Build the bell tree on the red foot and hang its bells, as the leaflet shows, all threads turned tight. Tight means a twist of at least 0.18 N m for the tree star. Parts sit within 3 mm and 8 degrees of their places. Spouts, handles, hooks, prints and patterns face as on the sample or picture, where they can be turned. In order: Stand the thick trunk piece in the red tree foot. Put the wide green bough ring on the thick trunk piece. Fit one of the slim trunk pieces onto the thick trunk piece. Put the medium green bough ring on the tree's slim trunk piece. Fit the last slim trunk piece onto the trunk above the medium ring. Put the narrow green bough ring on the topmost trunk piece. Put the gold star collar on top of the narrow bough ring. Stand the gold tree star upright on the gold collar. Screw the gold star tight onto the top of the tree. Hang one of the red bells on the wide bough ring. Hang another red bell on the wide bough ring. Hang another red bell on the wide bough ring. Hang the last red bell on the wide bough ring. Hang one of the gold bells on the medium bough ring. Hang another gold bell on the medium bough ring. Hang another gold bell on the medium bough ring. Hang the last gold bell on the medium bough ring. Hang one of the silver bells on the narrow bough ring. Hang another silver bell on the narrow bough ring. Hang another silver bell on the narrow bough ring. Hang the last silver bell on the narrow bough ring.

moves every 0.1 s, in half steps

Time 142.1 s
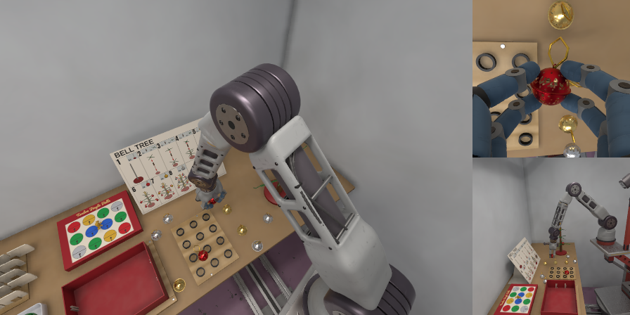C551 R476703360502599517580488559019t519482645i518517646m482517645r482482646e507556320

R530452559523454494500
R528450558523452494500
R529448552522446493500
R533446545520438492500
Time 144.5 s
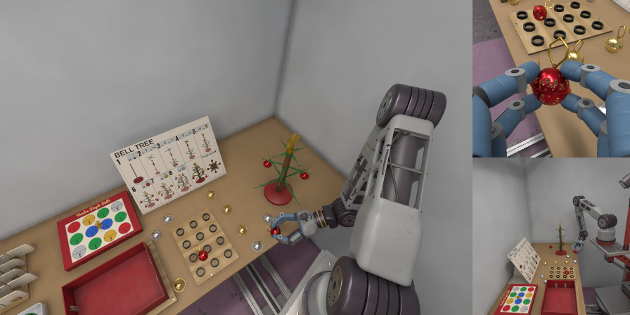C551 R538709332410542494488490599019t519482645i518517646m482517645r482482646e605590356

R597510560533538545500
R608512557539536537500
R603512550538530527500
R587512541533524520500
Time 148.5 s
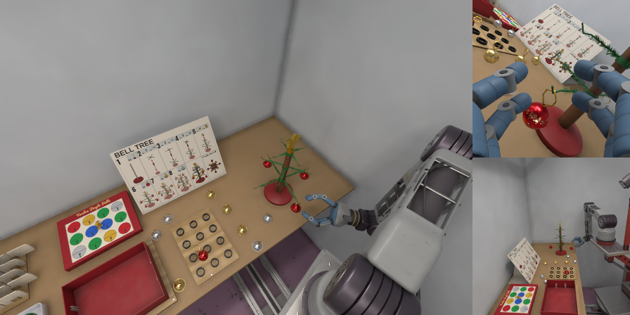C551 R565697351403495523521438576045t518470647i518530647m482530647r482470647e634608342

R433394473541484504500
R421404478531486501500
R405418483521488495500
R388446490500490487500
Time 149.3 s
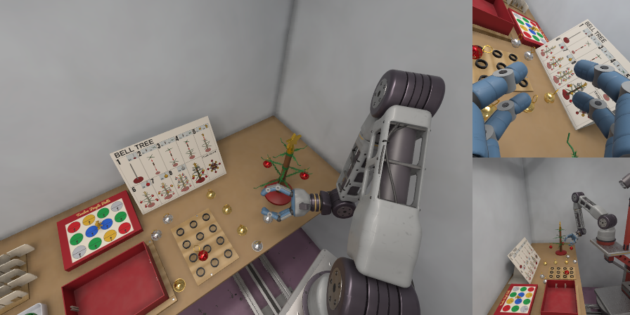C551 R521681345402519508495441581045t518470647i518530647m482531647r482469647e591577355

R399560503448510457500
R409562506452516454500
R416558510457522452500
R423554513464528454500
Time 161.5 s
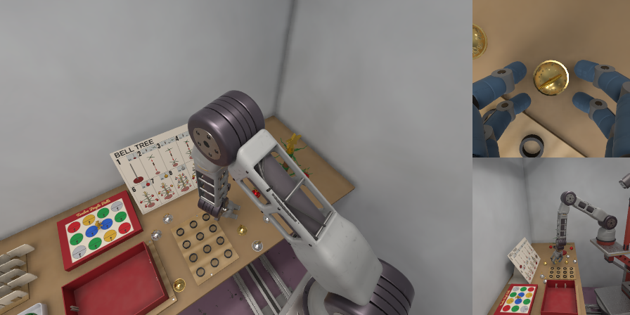C551 R489725360513592536595500468045t519469646i518530646m482530646r482470646e494572325

R504538509t500508500i500492500m500492500r500508500
R502522505t500510500i500490500m500490500r500511500
R499508502t500500501i500498500m500499500r500502500
Rt500503499i500493498m500494498r500507498
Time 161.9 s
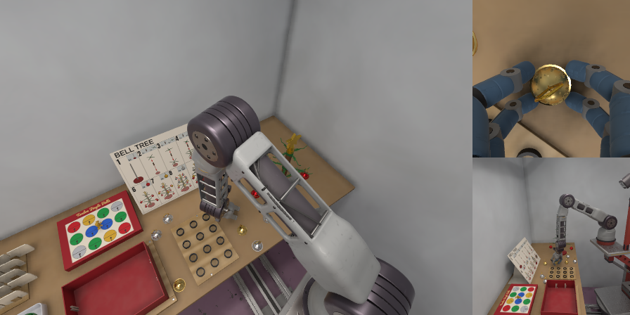C551 R489729361513592537595500468029t519477646i518522646m482522646r482478646e493577328

Rt500501500i500498500m500499500r500502500
R500500500t500504501i500497501m500497501r500503501
Rt500503501m500498501r500501501
Rt500499500i500500501m500501500
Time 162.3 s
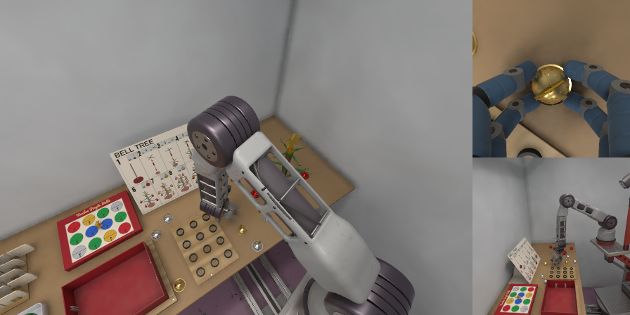C551 R489729361512592537595500468025t519479647i518520647m482520646r482481647e493577328

Rt500502499i500495498m500496499r500505498
Rt500503499i500494498
Rt500504499i500493498m500495499r500506498
R500498500t500504499i500493498m500495499r500506499
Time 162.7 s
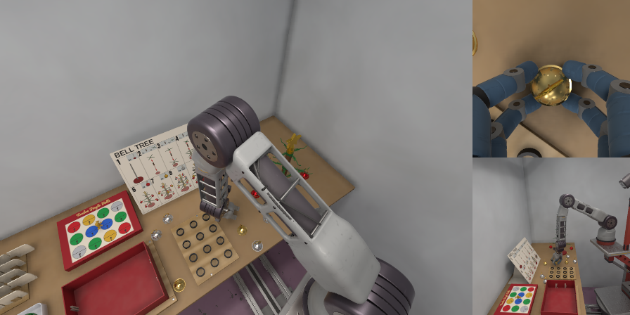C551 R489729361512592537595500468023t519480646i518519646m482518646r482483646e493577328

R502482501500502500500t500505498i500491497m500494498r500508497
R504462500i500491497r500508497
R518442496500508500500i500490497r500508497
R537432495498516499500m500494498
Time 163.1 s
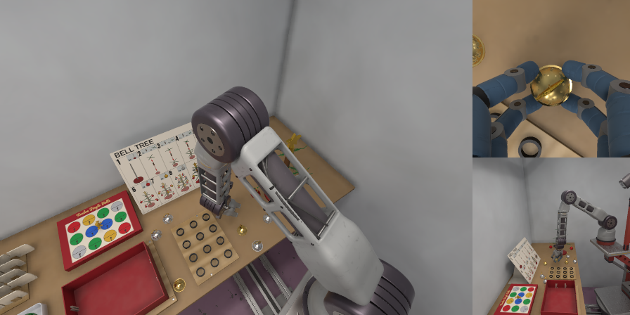C551 R492719360514592536593500464021t519481646i518518646m482517645r482484646e496570326

R564430491499526497500t500505499r500508498
R585434489500534496500i500489496r500509497
R596436485501538494500t499506498i500488496m500493497r500510497
R601436485501540494500t499507497i500487495m500491497r500511496
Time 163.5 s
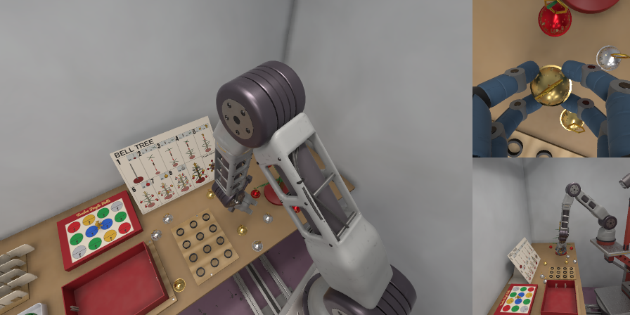C551 R510705358525592532582498443021t519481646i518518646m482516645r482484646e508557323

R601436485504542493500
R598438486505540491500r500511496
R586446491505534491500
R572456500504526493500
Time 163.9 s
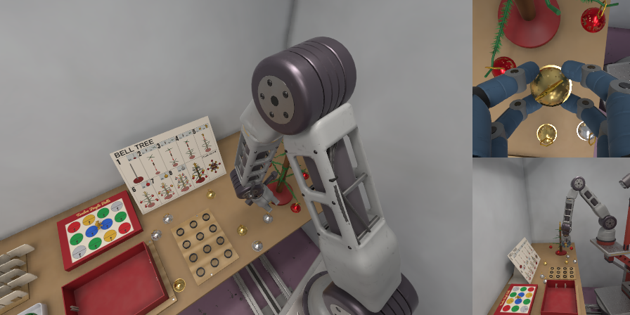C551 R530693355537589526564496423020t519481646i518518646m482516645r482484646e521546319

R552472514505518496500
R533486524502510496500
R517496520
hold
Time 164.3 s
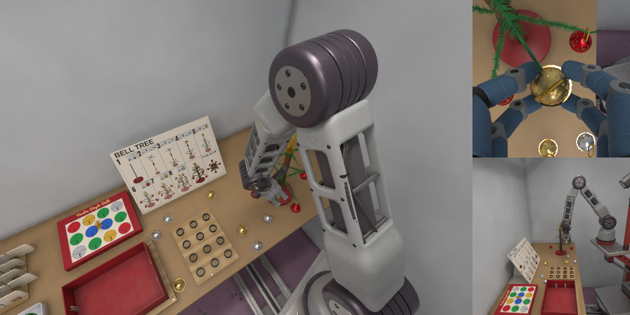C551 R536690359540588525558496419020t519481646i518518646m482516645r482484646e527544320

hold
hold
hold
R504502509505500507500
R509504516509500514500
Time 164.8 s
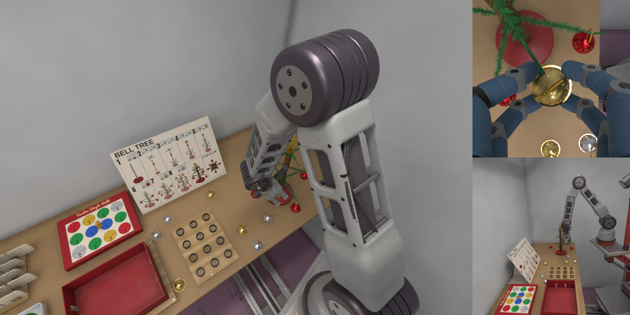C551 R536690359538589526559498419020t519481646i518518646m482516645r482484646e528544320

R514510521505500512500
R510516523
R508520520
R504518514t500505499i500490497m500494498r500509497
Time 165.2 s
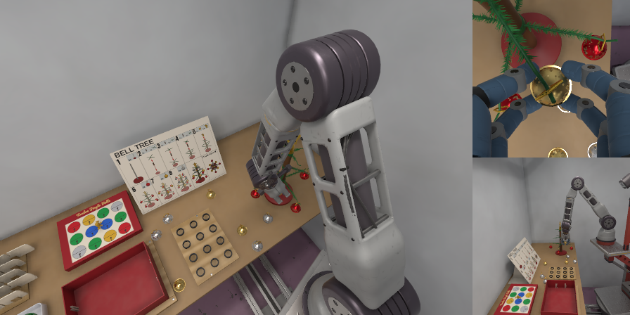C551 R538694364534590528559503419020t519481646i518518646m482516645r482484646e530545324

R503512506t500502499i500497499m500498499r500503499
Rt500499500i500501500m500501500r500499500
R500500500
Rt500499500i500501500m500501500r500499500
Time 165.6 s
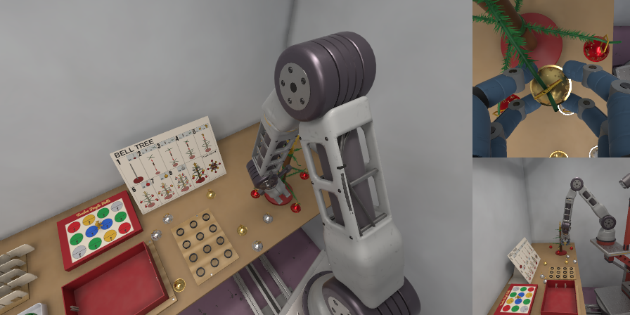C551 R539695365534590528559503419023t519480646i518519646m482517645r482482646e530547326

Ri500501500m500501500
Rt500497500i500503500m500503500r500497500
Rm500503500
hold
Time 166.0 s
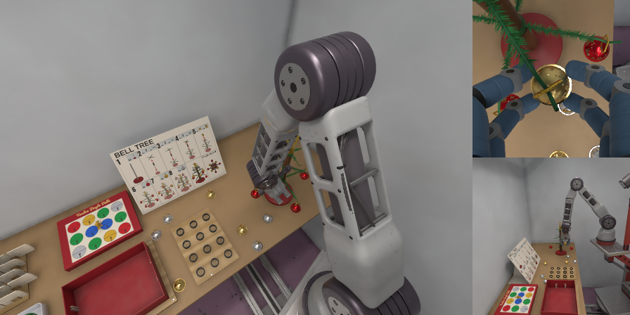C551 R539695365534590528559503419029t519477646i518522646m482520645r482479646e530547326

Ri500502500m500503500r500497500
Ri500502500m500503501r500497500
Rm500503501
Rt500499500
hold
Rm500501500
R498496499t500497500i500503500m500503500r500497500
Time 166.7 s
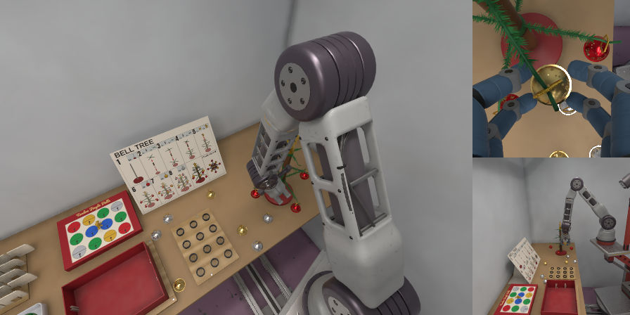C551 R539695365534590528559503419032t519476646i518524646m482524646r482476646e530547326

R492482494t500495500i500505500m500505500r500495500
R484466487
R474464477501492498500
R467474469499482497500t500498500i500502500m500503500r500497500
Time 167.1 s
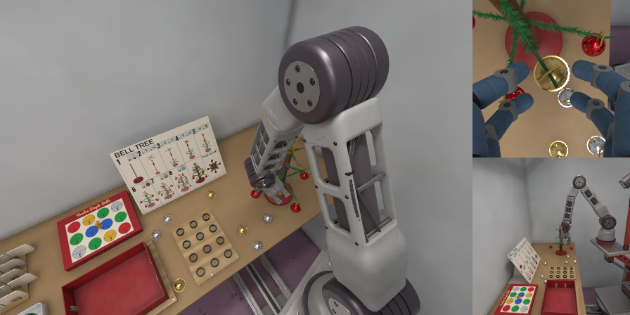C551 R535689362534590529560503420041t519471646i518529646m482528646r482472646e530543319

R467508460496470498500i500502500m500503500
R472542455493462501500i500502500
R464562454488460505500
R454562455484462514500
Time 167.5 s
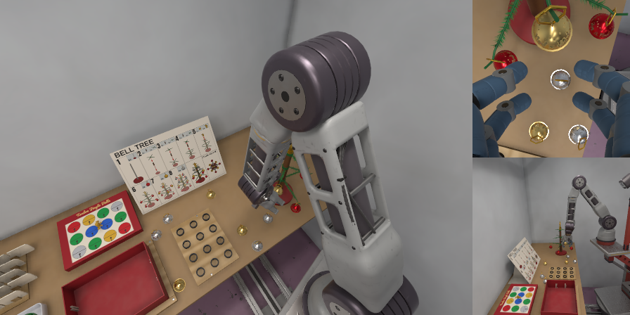C551 R528695353525591532578500438045t519470646i518530646m482531646r482470646e523545319

R443554463480466521500
R440542473479474523500
R442532481474478523500
R446524483470480523500
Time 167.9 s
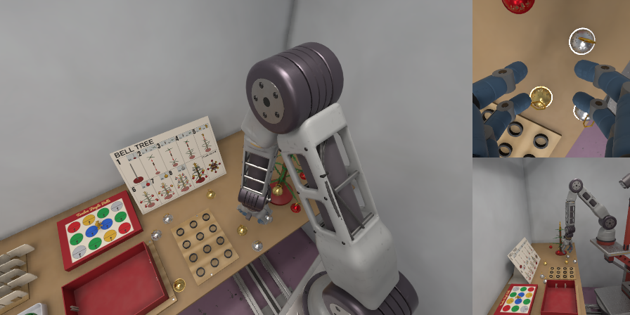C551 R517704347508597523588504453045t519470646i518531646m482531646r482470646e520550324

R447514488464478522500
R447508490458476519500
R467504494461478513500
R489508494469480504500
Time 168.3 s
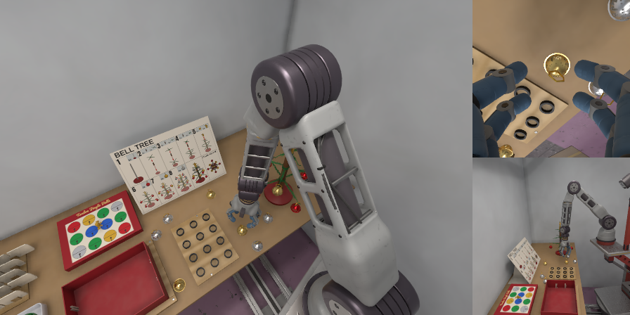C551 R505708342492599493595505469045t519470646i518531646m482531646r482470646e522553329

R505522496479486498500
R505532496486490497500
R504524497
hold
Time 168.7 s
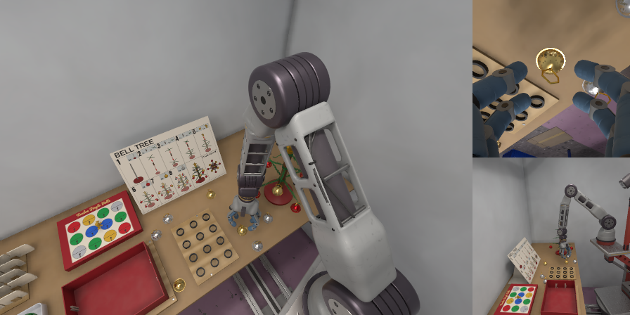C551 R506713341495598481597500476045t519470646i518531646m482531646r482470646e521559335

R499500502500500500500
hold
hold
R499520497
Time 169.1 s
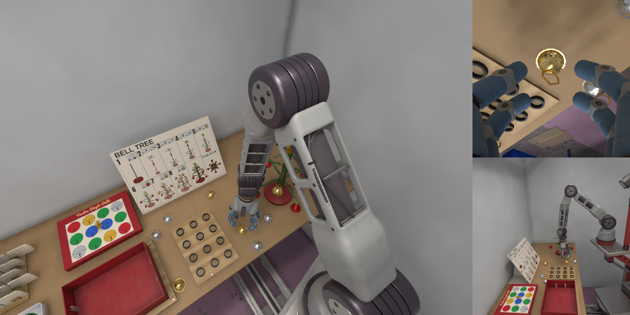C551 R506713341495598481597500476045t519470646i518531646m482531646r482470646e521559335

R497542496498498499500
R497554496
R498552495i500499500m500499500r500501500
R498548495t500504500i500495500m500495500r500504500
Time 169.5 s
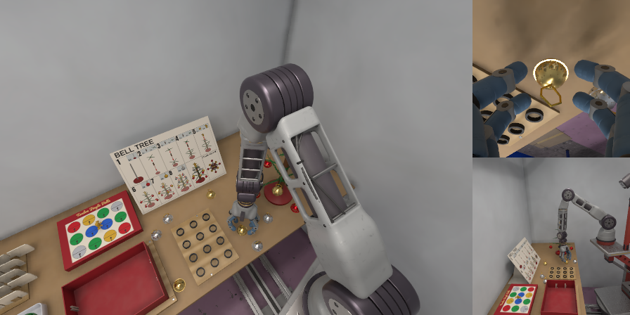C551 R506723340496598480597499477045t519470646i518531646m482531646r482470646e517568341

R498540495500500500500t500508500i500492500m500492500r500508500
R499522497t500510500i500489500m500489500r500510500
Rt500501500i500497500m500497500r500503500
R500500500t500505499i500491498m500491498r500508498
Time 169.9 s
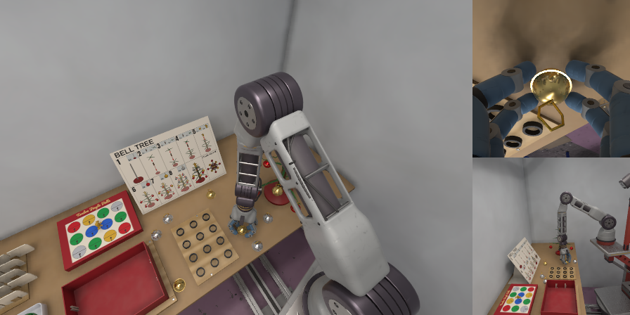C551 R505728339496598480597499477028t519478646i518522646m482522646r482478646e514573343

Rt500501500i500499500m500498500r500501500
Rt500503501i500497501m500497501r500503501
Rt499500500i500499500m500498500r500501500
Rt500504499i500493498m500492498r500507498
